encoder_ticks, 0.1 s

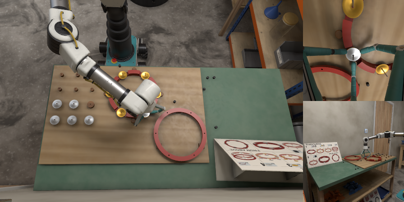R joints 101 -7 -111 51 -73 76 85, 609 176 6, 0 0 -100, -87 49 0, 43, tips 0 -27 166, 24 14 167, -24 15 167. Torso joints 256. Base. Camera 898 151 1020, -33 5 -94, 0 100 6
3198,1973,783,2633,1213,2912,3012,43,0,-27,166,24,14,167,-24,15,167,256,0,0,2048

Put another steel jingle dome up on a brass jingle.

3198,1972,783,2632,1214,2912,3011,50,0,-31,170,27,16,170,-27,16,170,256,0,0,2048
